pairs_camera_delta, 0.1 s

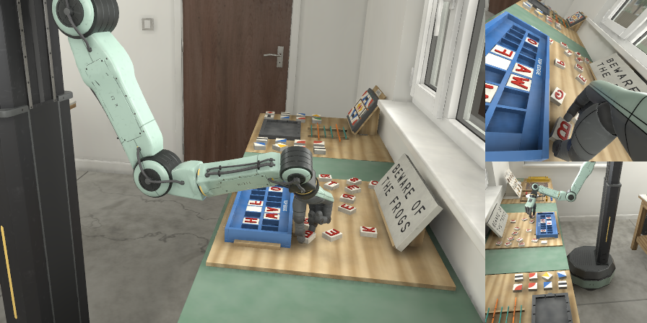R 170 185 1214, -2 94 35, 57 -28 77, 24, tips 19 26 149, 20 84 150, 8 52 85, -14 48 76. Base. Camera 614, 3 -94 -33

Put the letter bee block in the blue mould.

position x=+7 y=-23 z=-5 rotation rx=-0.3 ry=+7.9 rz=+1.6 grip=-15 thumb thumb_x=+0 thumb_y=+10 thumb_z=-2 index index_x=+1 index_y=-10 index_z=-2 middle middle_x=+0 middle_y=+0 middle_z=-4 ring ring_x=+0 ring_y=+0 ring_z=-3
